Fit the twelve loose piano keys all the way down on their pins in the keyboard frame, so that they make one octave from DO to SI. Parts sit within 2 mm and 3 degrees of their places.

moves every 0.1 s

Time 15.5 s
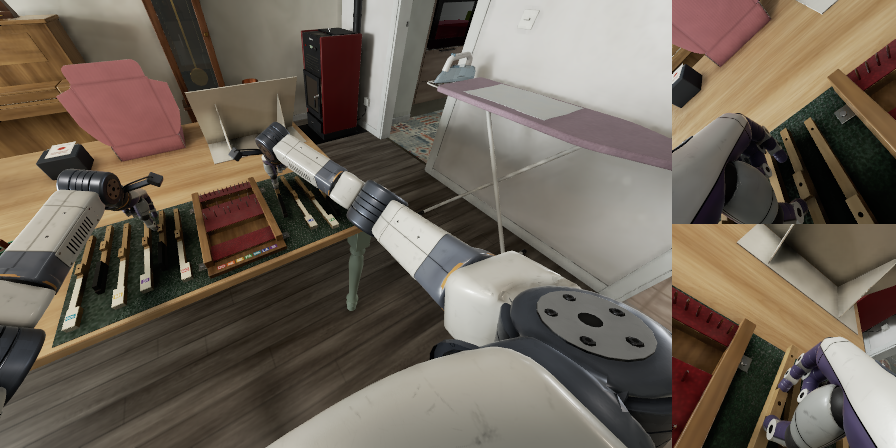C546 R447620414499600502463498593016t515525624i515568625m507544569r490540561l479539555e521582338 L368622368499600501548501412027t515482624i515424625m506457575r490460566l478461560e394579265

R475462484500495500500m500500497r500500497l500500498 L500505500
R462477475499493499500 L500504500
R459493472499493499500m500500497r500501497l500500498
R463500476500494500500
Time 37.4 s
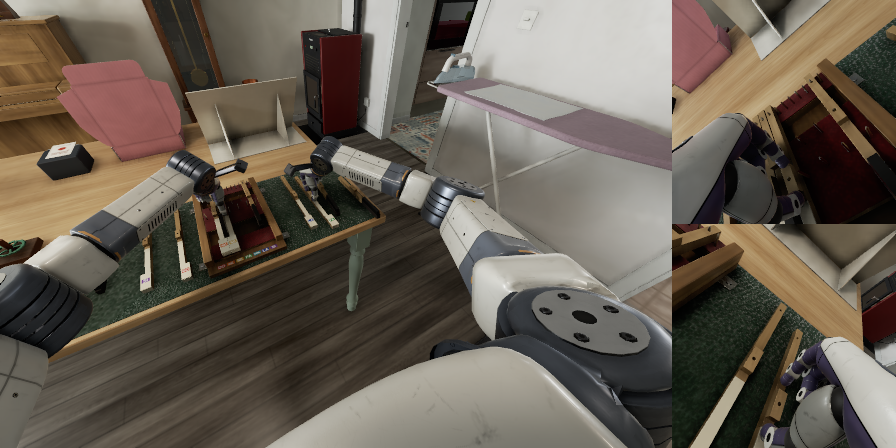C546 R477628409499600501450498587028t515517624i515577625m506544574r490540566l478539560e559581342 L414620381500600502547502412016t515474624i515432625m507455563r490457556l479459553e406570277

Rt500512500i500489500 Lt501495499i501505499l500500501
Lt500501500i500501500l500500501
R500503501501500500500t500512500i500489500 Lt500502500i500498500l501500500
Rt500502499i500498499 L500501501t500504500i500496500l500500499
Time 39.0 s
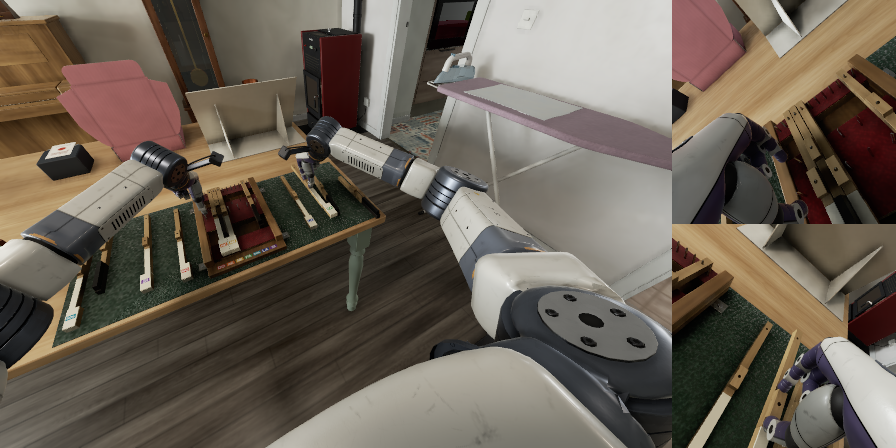C546 R475613408499600502450497587016t515525624i515567625m506544564r491541557l479540552e559577343 L401613376500600502547502412028t515483624i515424626m506457574r490460566l478461560e399568272

R465476485i501491498m500501499r499501499l500501499 L448500481500500500500e472498476
R458488483 L448501481
R455496481e465496503 L448500481
R454500481499501499500r500502499l500501499e463495501 L449500481
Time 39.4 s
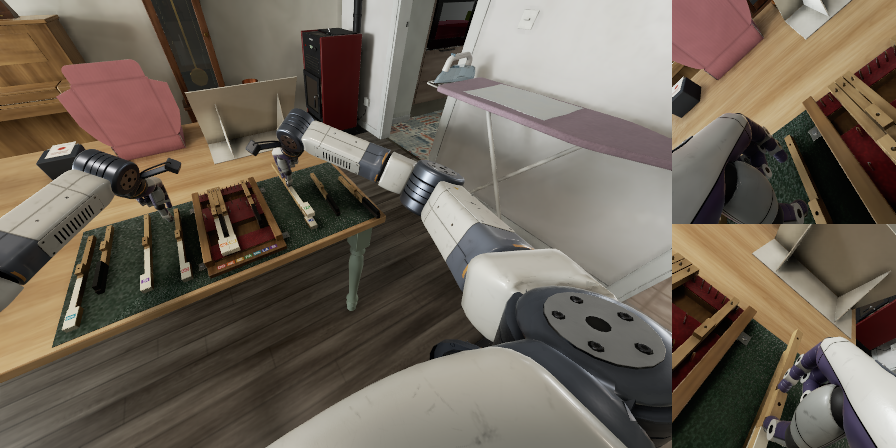C546 R458609401499600502450498587016t515525624i515567625m506545563r490541557l478541552e548574345 L380613368500600502547502412028t515483624i515424626m506457574r490460566l478461560e389567263

R455500481 L448501480500499500500
R455500481 L449500481
R454500480 L448500480
R454500481 L449500481
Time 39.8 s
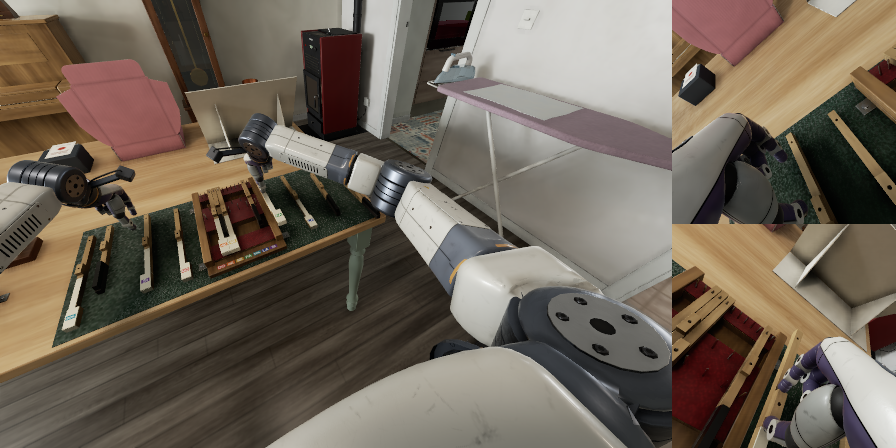C546 R440609393500600501451499587016t515525624i515567625m506545563r490543556l478542551e532573343 L359613360500600502548502412028t515483624i515424626m506457574r490460566l478461560e383568256

R455500481500501500500 L449502481
R456500481 L449503481e494497494
R460502482 L456510483e497499497
R465503485 L467518488500499501500
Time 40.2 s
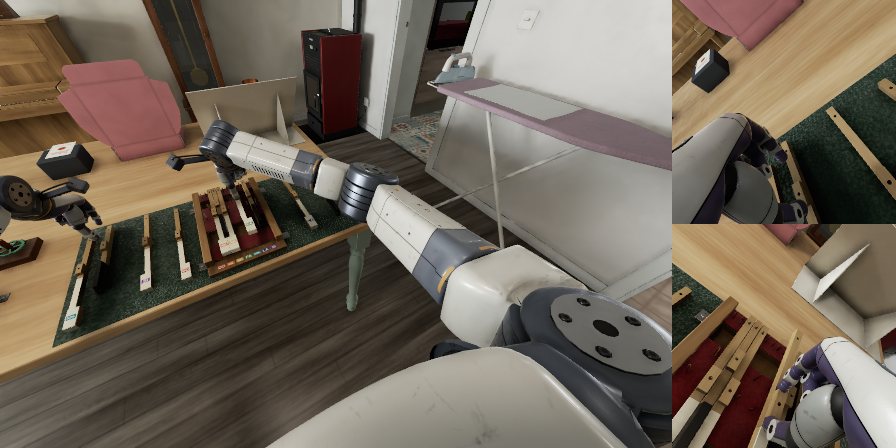C546 R423609386500600501452499588016t515525624i515567625m506545563r490543556l478542551e515572339 L340616352500600502548502412028t515483624i515424626m506457574r490460566l478461560e381567253

R475506490 L482524493
R485509494 L492522498
R494508498 L498515499
R498504499 L501507500
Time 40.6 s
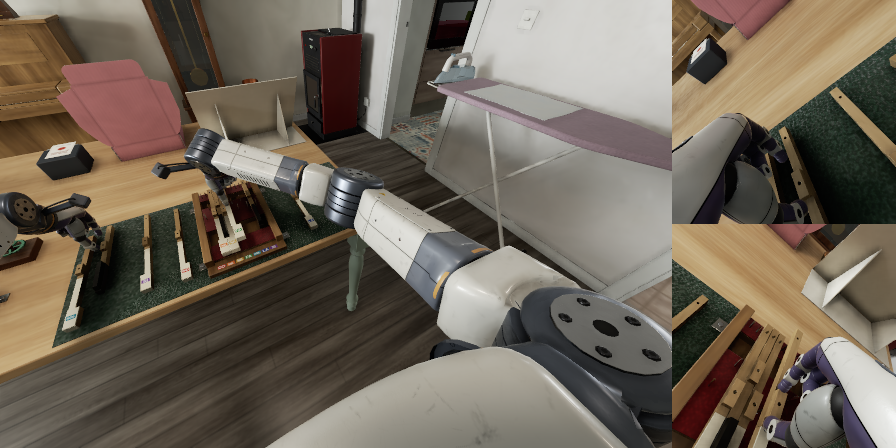C546 R417612383500600501452499588016t515525624i515567625m506545563r490543556l478542551e508572335 L337624351499600501549502413028t515483624i515424626m506457574r490460566l478461560e382571254

L501501500500500500500
L500500500
R500500500
hold
Rt500510498l501500502
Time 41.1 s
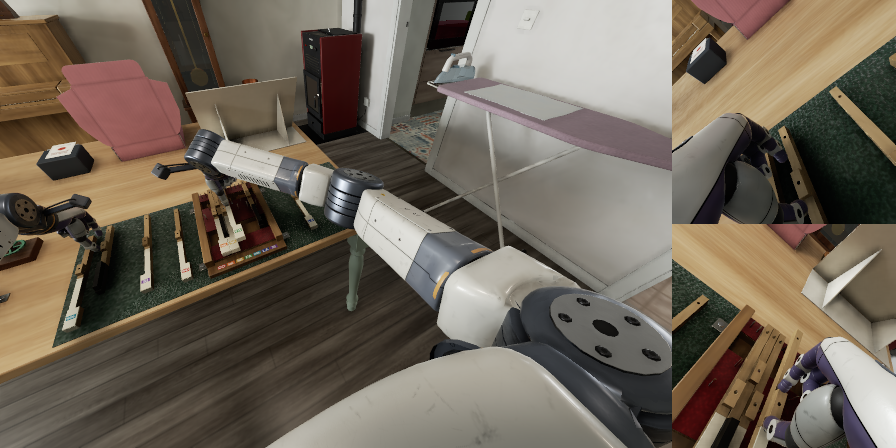C546 R417612383500600501452499588016t515525624i515567625m506545563r490543556l478542551e508572335 L337624351500600501549501413028t515483624i515424626m506457574r490460566l478461560e382571254

hold
hold
Rl501500502
hold
Rt501510498
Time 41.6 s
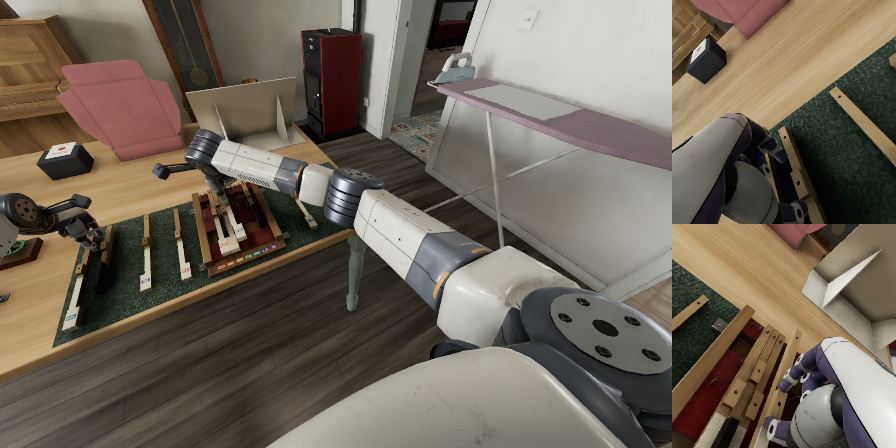C546 R417612383500600501452499588016t514525624i515567625m506545563r490543556l479542554e508572335 L337624351499600501549502413028t515483624i515424626m506457574r490460566l478461560e382571254

Rl501500502
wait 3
R500502500500501500500 L501504500
R500504500 L501508500
R500506499500501500500 L501511500
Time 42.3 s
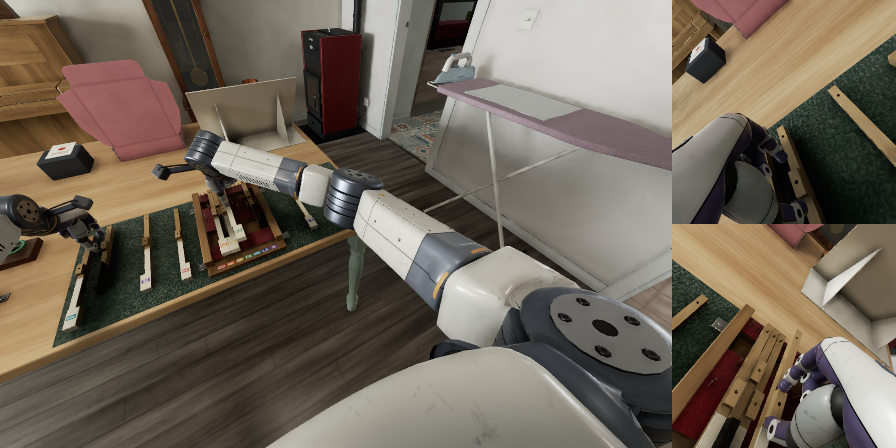C546 R417613383499600501453499588016t514525624i515567625m506545563r490543556l479542555e508573335 L337625351499600501549502413028t515483624i515424626m506457574r490460566l478461560e382572254

R500508500 L500511500
R500510500 L500509500
R500511500 L500506500
R500511500 L500503500501500501500
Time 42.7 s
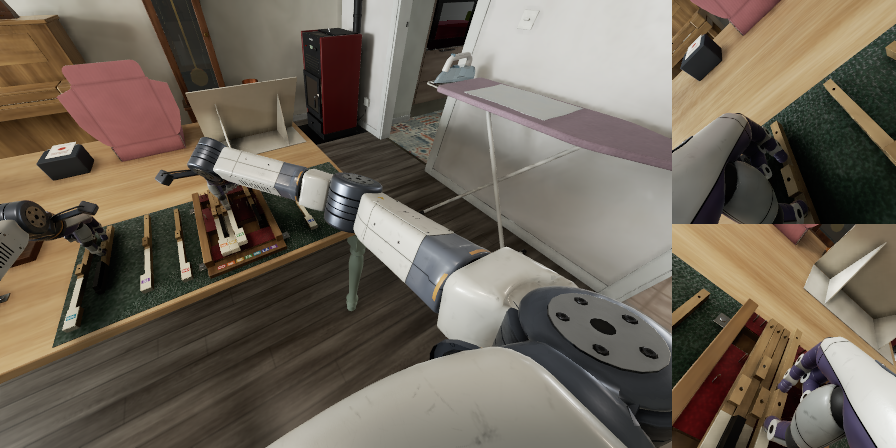C546 R417616383500600501453499588016t514525624i515567625m506545563r490543556l479542555e508575334 L337628351499600501548501413028t515483624i515424626m506457574r490460566l478461560e383573255

R500511500
R500509500 L499503500500500500500
R499506500
Lt500499500
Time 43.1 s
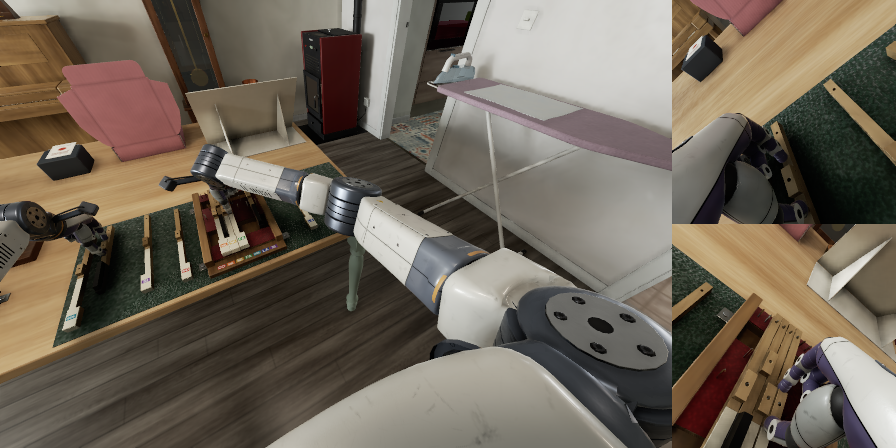C546 R417620383499600501453499588016t514525624i515567625m506545563r490543556l479542555e508576334 L337629351499600502548502413029t515484624i515424626m506457574r490460566l478461560e383573255

hold
R500501500
Lt500498501
R500501501
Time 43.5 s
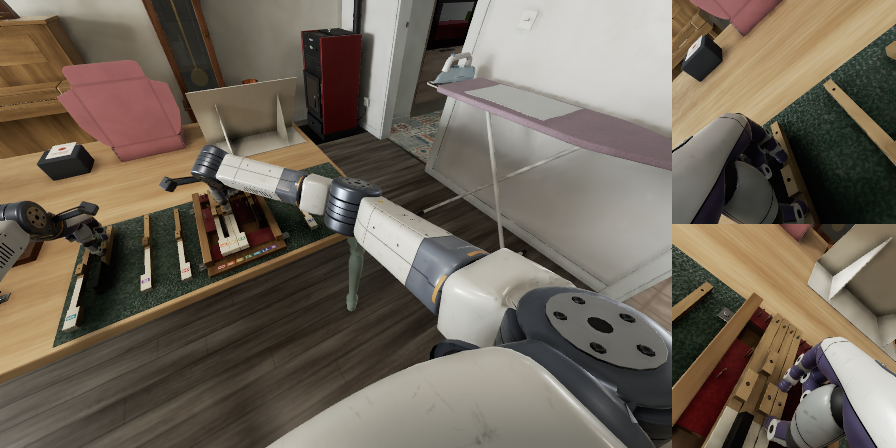C546 R417620383499600501453498588016t515525624i515567625m506545563r490543556l479542555e508576334 L337628351499600502548502412028t515483624i515424626m506457574r490460566l478461560e383573255

Rt500505499i500495499 Lt500488500i500513500
Rt499500500i500499500 Lt500487500
Rt500498500i500502500 Lt500494499i500504499
Rt500496500i500504500 Lt501491498i501506498m500500498r500500499l501500498
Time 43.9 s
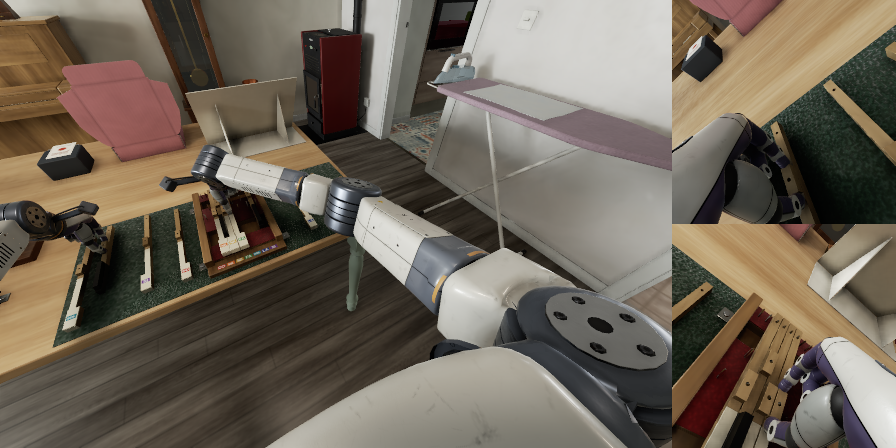C546 R417620383499600501453499588018t514524624i515568625m506545563r490543556l479542555e508576334 L337628351499600502548502412017t515476625i515431626m506457574r490460566l478461560e383573255

Rt500493500i500508500m500499503r500499502l500499501 Lt501489497i502510497m500500497r500500497
Rt501492500m500500506r500500504l500498503 Ll501500497
Rt501493500m500500506r500499504l500499502 Lm500500497r500500497
Rt501495500m500500506r500497504l500500502 Lm500500497r500500497l501500497
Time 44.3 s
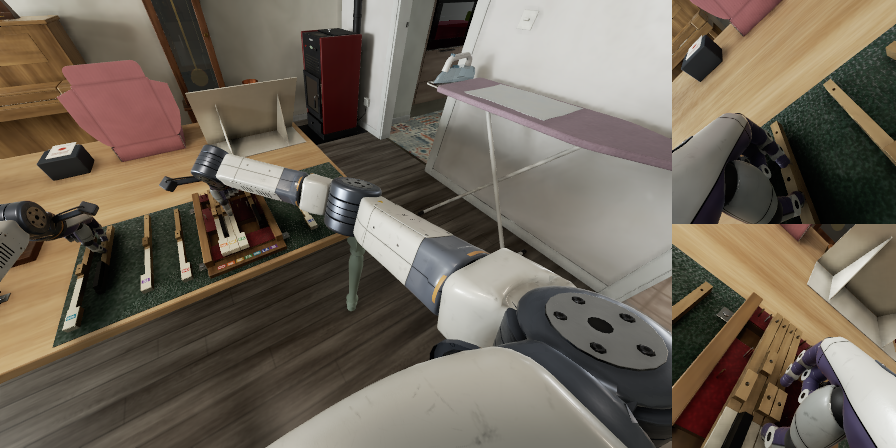C546 R417620383499600501453499588029t515517624i515576625m506544568r490542560l479540557e508576334 L337628351499600502548502413015t515475624i515432625m506457571r490460563l479461557e383573255

R501495501m500499505r500498504l500499501 L499496500m500500497r500500497
R504484503m500499504r500498504l500499501e506492505 L499485500m500500497r500500497l500500498
R515479509t500502500r500500502e516491510 L502468502m500500497r500500497l500500498
R532483518t500503500r500500502l500500501e531493515 L508454503
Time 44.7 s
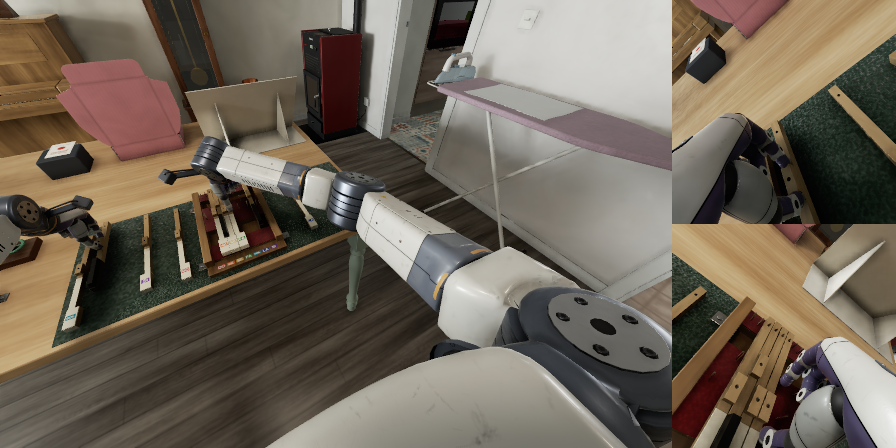C546 R419615384500600501453499588031t515514624i515576625m506543573r490540564l478540558e511574336 L337623351499600502549502413015t515475624i515432625m506457567r491460559l479461554e382571254

R546490526m500500501 L520455509m500500497r500499498l500499498
R552496529500501500500r500500502 L534469518
R551501529l501499501 L545485525e508491513
R550501529500501500500 L549495526t501490498m500499499r499499499l500499499e511495516
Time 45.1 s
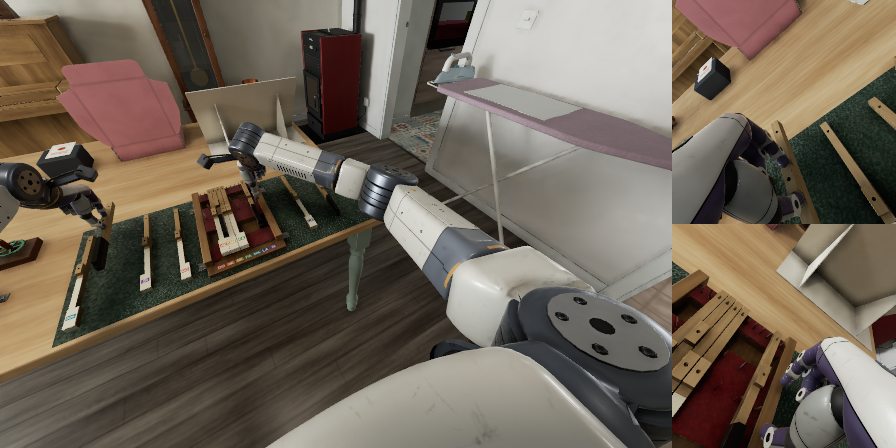C546 R439613396499600502454498589028t515517624i515576625m506543574r490540566l478539559e527574342 L349609358499600502548502413015t515475624i515432625m506457564r491459557l479460552e382565255

R550500529500501500500 L550498526e514497518
R551500528500502500500 L552500526e518500523
R552500530 L552500527m500499499r500499499l500499499e521499524
R552500530499502500500 L552501527e523497525
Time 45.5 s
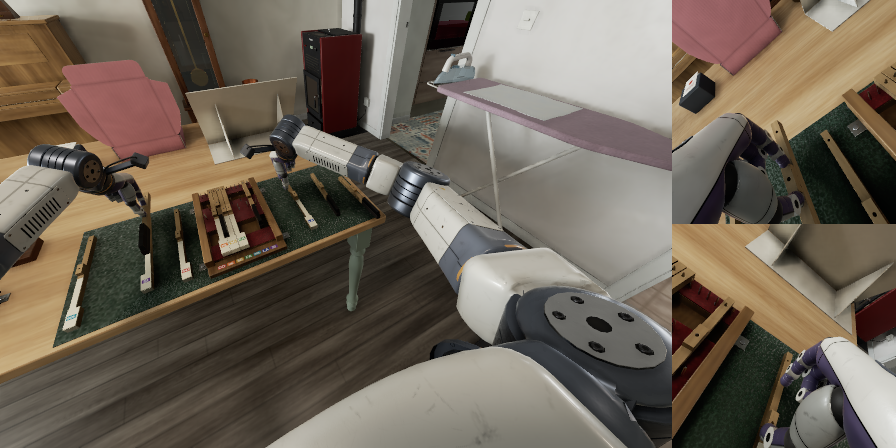C546 R459613408499600502455498589028t515517624i515576625m506543574r490540566l479539560e543575344 L370609369499600502548502413016t515475624i515432625m506455563r490458557l478459551e389565264

R551501529 L550500527499500500500
R551502529500502500500 L551500527
R546508526 L549500525
R537518520 L544503522
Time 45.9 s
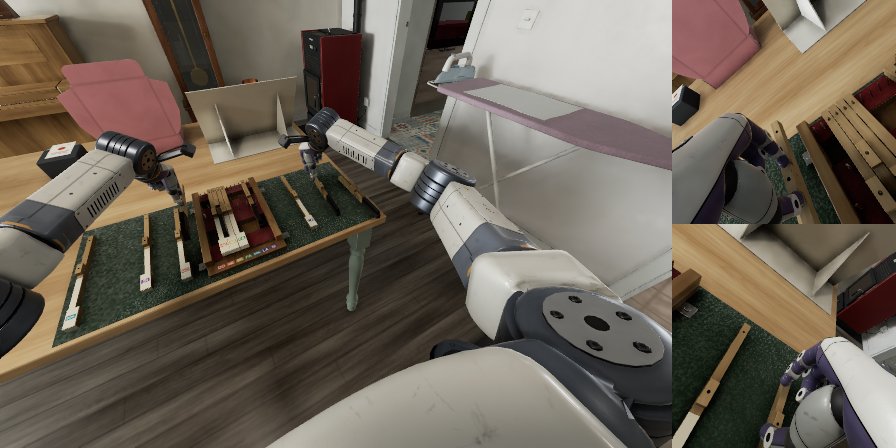C546 R479614419499600501457499590028t515517624i515576625m506543574r490540566l479539560e554575344 L390609380499600501548501413016t515475624i515432625m506455563r490458556l478458551e401563274

R523524513 L532505517
R510523506 L520510511
R501516501e501503499 L509510505
R498508499
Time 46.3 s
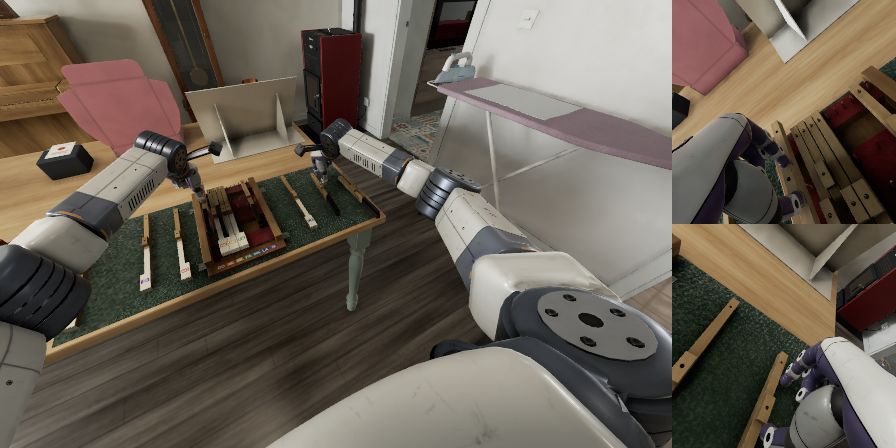C546 R485623423499600501457499590028t515517624i515576625m506543574r490540566l479539560e557578343 L400612385499600501548501412016t515475624i515432625m506455563r490458556l478458551e409564279

hold
hold
hold
Lt502490498r500499500l501500502
